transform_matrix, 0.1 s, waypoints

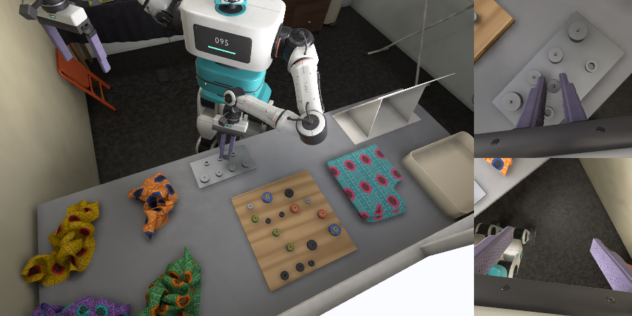R 385 -356 424, 0 0 -100, 0 -100 0, 128. L 343 90 68, 41 3 -91, 7 -100 0, 22. Base. Camera 858 283 954, -50 -14 -85, -34 94 5
right matrix: 1.000 -0.001 0.000 0.385 -0.001 -1.000 -0.001 -0.356 0.000 0.001 -1.000 0.424; gripper: 0.128
left matrix: 0.909 0.071 0.411 0.343 0.065 -0.997 0.030 0.090 0.412 0.000 -0.911 0.068; gripper: 0.022
base: 0.000 0.000 0.000

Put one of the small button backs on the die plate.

right matrix: 1.000 -0.001 0.000 0.385 -0.001 -1.000 0.000 -0.356 0.000 0.000 -1.000 0.424
left matrix: 0.913 -0.026 0.406 0.315 -0.024 -1.000 -0.010 0.062 0.406 0.000 -0.914 0.059; gripper: 0.016
